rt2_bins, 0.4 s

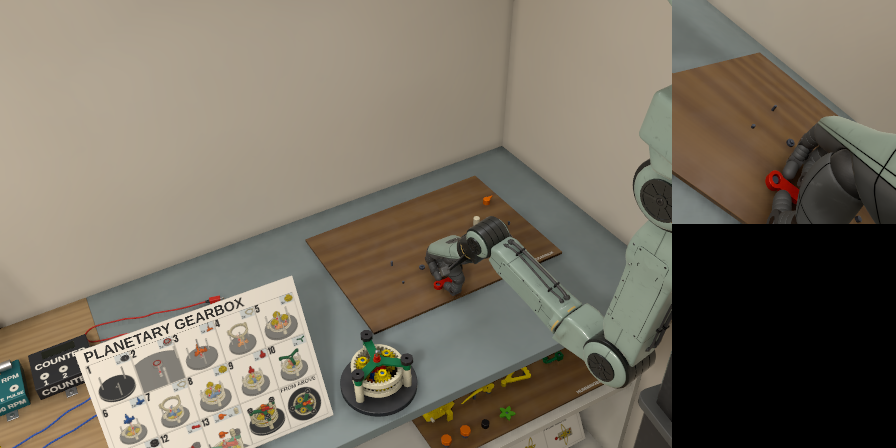R 557 160 6, 0 0 -100, 98 17 1, 6, tips 22 39 129, 24 74 131, 8 53 90, -13 48 79. Base. Camera -620 694 1271, 75 -18 -64, -30 -95 -8

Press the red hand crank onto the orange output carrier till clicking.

0 128 128 128 128 128 128 252 128 129 128 128 124 128 128 128 128 128 128 128 128 128 128
